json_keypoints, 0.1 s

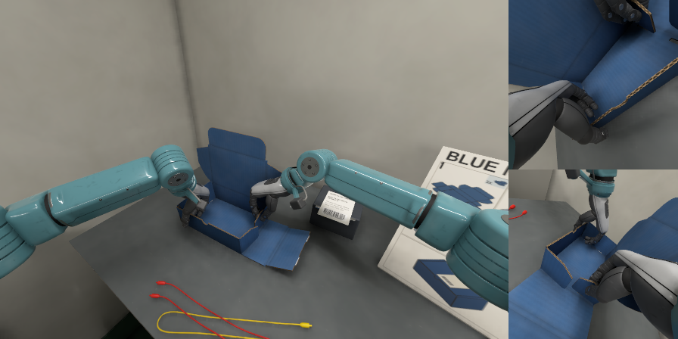R 625 47 844, -5 10 -99, 43 90 6, 0, tips 14 43 123, 19 54 125, 5 55 124. L 614 243 828, -14 29 -95, -96 20 20, 38, tips 15 -18 125, 21 -75 126, 5 -67 123. Base. Head 8 31. Camera 217 11 1245, 85 12 -52, 13 -99 0
{"right": {"points": [631.3, 35.9, 963.7, 621.0, 38.4, 843.7, 629.6, 56.4, 845.0], "thumb": [13.7, 43.1, 123.1], "index": [18.6, 54.5, 124.8], "middle": [4.6, 54.7, 124.3]}, "left": {"points": [630.6, 208.3, 941.7, 586.6, 248.8, 833.8, 641.7, 237.0, 822.2], "thumb": [15.0, -18.3, 124.7], "index": [21.0, -75.1, 125.6], "middle": [5.2, -66.5, 123.4]}, "base": [0.0, 0.0, 0.000], "head": [0.135, 0.547]}

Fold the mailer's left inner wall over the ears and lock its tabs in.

{"right": {"points": [633.1, 36.3, 947.5, 620.8, 36.6, 827.7, 629.4, 54.6, 828.6], "thumb": [19.6, 72.3, 107.5], "index": [19.1, 33.2, 114.8], "middle": [4.9, 44.0, 118.9]}, "left": {"points": [634.2, 213.2, 936.6, 588.8, 253.6, 829.2, 644.0, 242.5, 817.1], "thumb": [15.0, -19.3, 124.7], "index": [21.0, -74.1, 125.6], "middle": [4.2, -75.5, 125.4]}}
